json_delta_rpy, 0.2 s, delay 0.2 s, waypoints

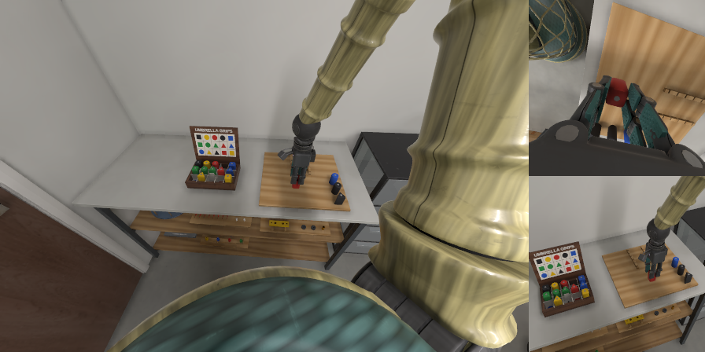R 524 -357 146, 0 -1 -100, 88 -48 0, 30. Base. Head -24 46. Camera 124 -33 661, 64 -28 -72, -41 -91 0

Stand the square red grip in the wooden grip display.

{"arm": {"position": {"x": 65.9, "y": 86.1, "z": 0.1}, "rotation": {"roll": 0.6, "pitch": -0.3, "yaw": 0.0}, "grip": 0.00}, "base": {"forward": -0.3, "left": 0.0, "turn_left": 0.1}}
